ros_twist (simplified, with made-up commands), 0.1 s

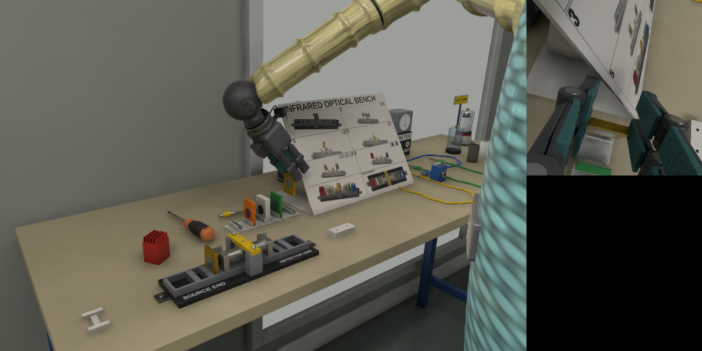R 595 -620 122, -29 -56 -78, -89 46 -1, 39. Camera 213 299 433, 43 -85 -32, -89 -45 0

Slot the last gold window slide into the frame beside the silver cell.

twist: {linear: {x: -0.002, y: 0.020, z: 0.244}, angular: {x: 0.16, y: 0.09, z: 0.19}}
gripper: {position: 0.031}
